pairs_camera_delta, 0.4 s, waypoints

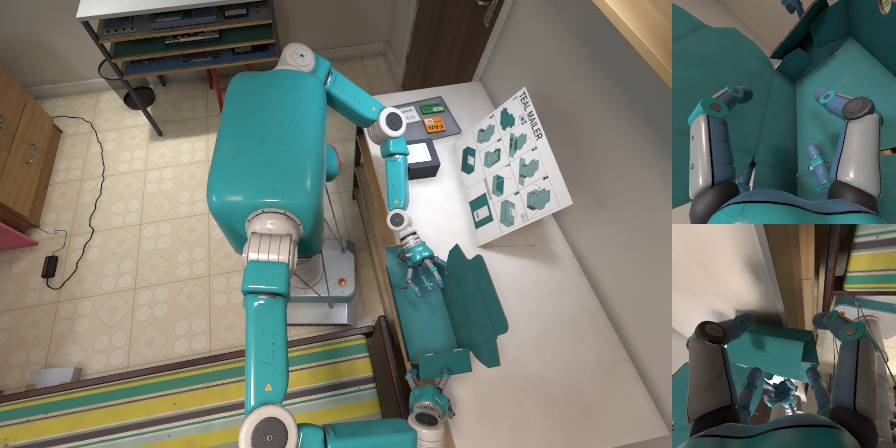R 230 398 835, 31 1 95, -75 -62 25, 83, tips 0 -48 123, 48 0 123, 0 49 123, -49 0 123. L 281 177 975, 42 87 -25, -91 40 -13, 88, tips 0 50 123, 51 0 123, 0 -51 123, -50 0 124. Base. Camera 1014, -1 -46 -89

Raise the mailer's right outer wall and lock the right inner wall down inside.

R: position x=-2 y=+2 z=+1 rotation rx=+3.2 ry=+0.3 rz=+2.5 grip=+1 thumb thumb_x=+0 thumb_y=+0 thumb_z=+0 index index_x=+0 index_y=+0 index_z=+0 middle middle_x=+0 middle_y=+0 middle_z=+0 ring ring_x=-1 ring_y=+0 ring_z=+0 | L: position x=-2 y=+5 z=+11 rotation rx=-0.4 ry=-0.3 rz=+0.3 grip=-16 thumb thumb_x=+0 thumb_y=-3 thumb_z=+0 index index_x=-3 index_y=+0 index_z=+0 middle middle_x=+0 middle_y=+3 middle_z=-1 ring ring_x=-14 ring_y=+0 ring_z=-3
